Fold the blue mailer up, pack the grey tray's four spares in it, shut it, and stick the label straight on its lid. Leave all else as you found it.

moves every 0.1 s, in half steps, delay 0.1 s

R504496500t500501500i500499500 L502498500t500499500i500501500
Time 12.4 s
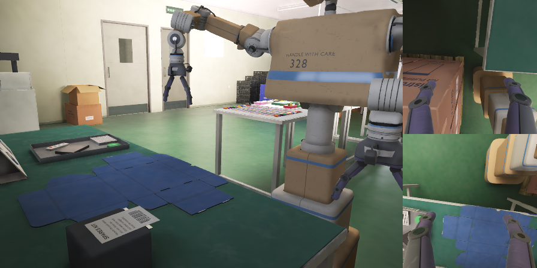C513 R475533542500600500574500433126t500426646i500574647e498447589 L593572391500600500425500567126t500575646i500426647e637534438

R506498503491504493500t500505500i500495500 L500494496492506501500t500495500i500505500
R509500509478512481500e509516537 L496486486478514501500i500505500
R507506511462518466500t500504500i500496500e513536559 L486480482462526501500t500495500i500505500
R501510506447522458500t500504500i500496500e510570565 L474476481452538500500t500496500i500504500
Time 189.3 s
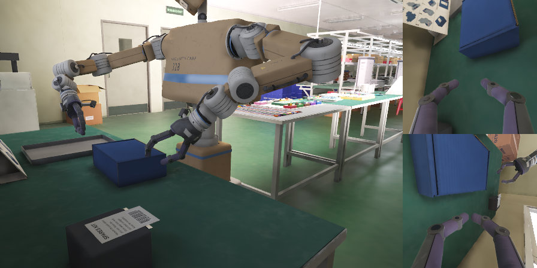C513 R398554490550560437535420451003t500490646i500510646e385499585 L471562436428568511563558552041t500529646i500471647e574495430

L529518388467480494500
L531518388465480496500
L531516388465482496500
L531516388465482494500
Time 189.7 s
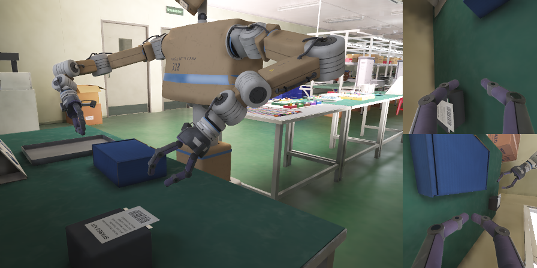C513 R398554489550560437535420451003t500490646i500510646e385499585 L477566411430570485559567545041t500529646i500471647e576494431

L529518388465480494500
L527516394467482496500
L518510435479488496500
L508502479
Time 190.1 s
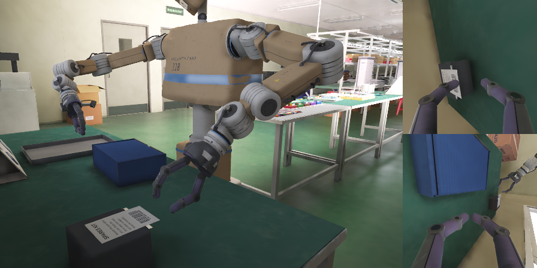C513 R398554489550560437535420451003t500490646i500510646e385499585 L483570388436567462556574536041t500529646i500471647e575496432

hold
hold
hold
hold
L498496504
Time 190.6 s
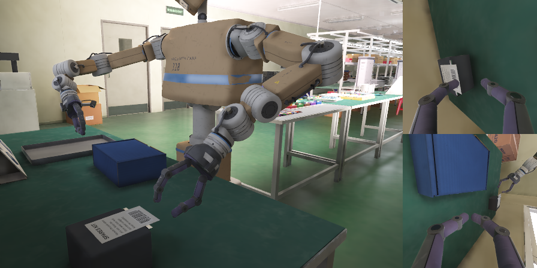C513 R398554489550560437535420451003t500490646i500510646e385499585 L483571387437567460556575536041t500529646i500471647e575497432

hold
hold
hold
L484496486t500489500i500511500e477504491
L470496469t500493499i500511498
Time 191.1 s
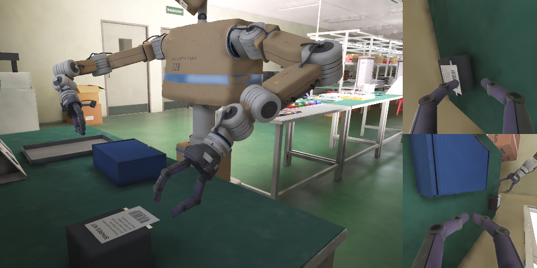C513 R398554489550560437535420451003t500490646i500510646e385499585 L483571387437567460556574536041t500529646i500472647e575497432

L463496464t500497500i500504500
L471496473t500498499i500503499
L475496479t500487496i500517494
L478496483t500497501i500503501
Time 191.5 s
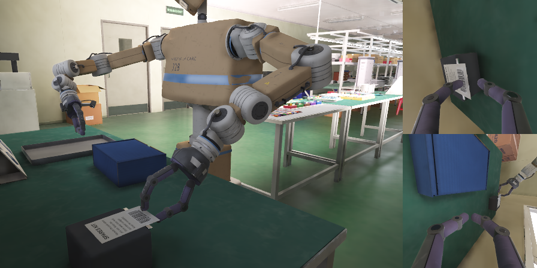C513 R398554489550560437535420451003t500490646i500510646e385499585 L476571380437567460556575536025t500522645i500480646e568499429

L485496490t500499500i500503500
Lt500491497i500513495
Lt500501501i500496501
hold
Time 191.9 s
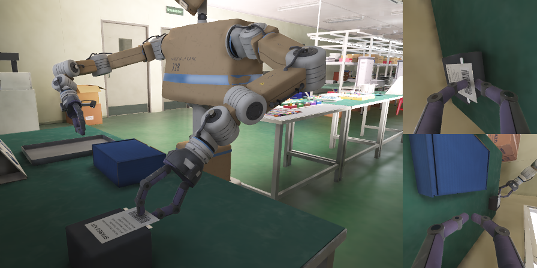C513 R398554489550560437535420451003t500490646i500510646e385499585 L473571378437567460556575536005t500513643i500491643e564500429

Lt500504502i500495503
Lt500497499i500507498
Lt500494498i500511496
Lt500494498i500511496
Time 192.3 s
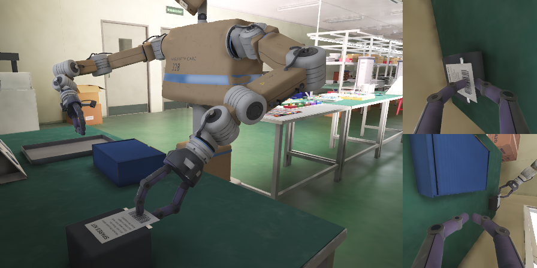C513 R398554489550560437535420451003t500490646i500510646e385499585 L473571378437567460556575536009t500514645i500489645e564500429

Lt500504501i500495502
Lt500499500i500502500
Lt500495498i500509497
Lt500490496i500515493
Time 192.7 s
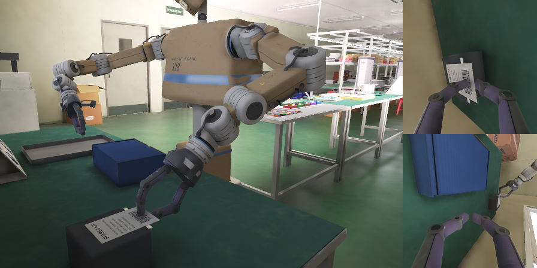C513 R398554489550560437535420451003t500490646i500510646e385499585 L473571378437567460556575536006t500513644i500490645e564500429

Lt500492497i500513494
Lt500498500i500507498
Lt500501501i500504499
Li500505498
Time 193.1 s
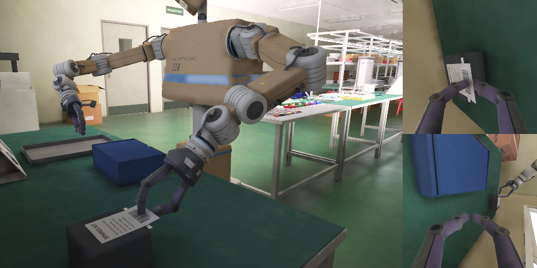C513 R398554490550560437535420451003t500490646i500510646e385499585 L473570378437566460556575536003t500510644i500491645e564500429

Lt500498499i500506497
Lt500497498i500508496
Lt500496498i500509496
R498498502500504502500 L500494502t500495498i500510496
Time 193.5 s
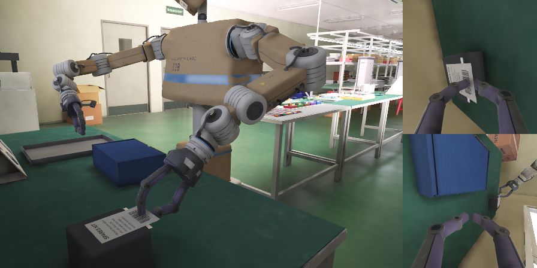C513 R398554489550560437535420451003t500490646i500510646e385499585 L473570378437566460556575536003t500511644i500491645e564500429

R478500505505518509500 L502480504i500511495
R456502505508534517500 L505460505t500494498i500512495
R442502507511542521500 L507440509498500502500t500493497i500513494
R445502509508542519500 L509422511495500507500t500493497
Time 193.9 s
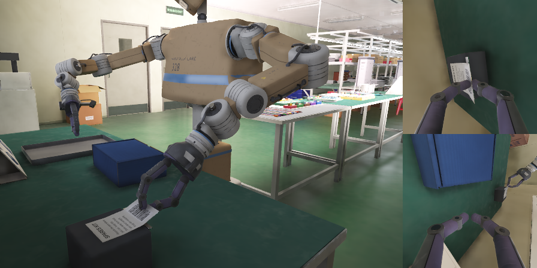C513 R391555489534566433533425443003t500490646i500510646e384500588 L474566378437567460556575536000t500508643i500495643e565499428

R464500506506528513500 L507406509492500513500t500493497
L501398512490500515500
L484414534492504513500t500493497
R500498502 L465440559495508509500i500511495
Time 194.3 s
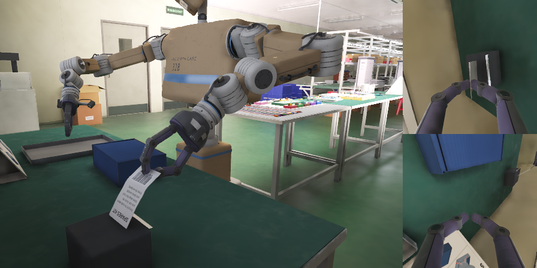C513 R385555490518570431528429435003t500490646i500510646e384500592 L475547380432558456549581531000t500508643i500495643e573492430

L445468581499510506500e481500492
L431484599500512504500
L426492608500514502500
L425494610502514500500
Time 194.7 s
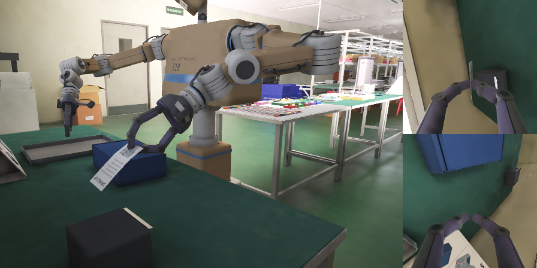C513 R385556490518570431528429435003t500490646i500510646e384500592 L463542397426555461549583527000t500508643i500496643e571491429

L426494606502514500500
L426494606500514500500
L428494605500514502500e419522494
L428494605502512502500
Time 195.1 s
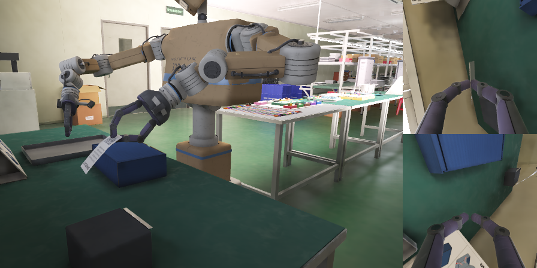C513 R385556490518570431528429435003t500490646i500510646e384500592 L447541419423556469551583522000t500508643i500496643e559497426

L426494608502514500500
L428494605500514500500
L428494605500514500500
L428494603502512500500e396512523
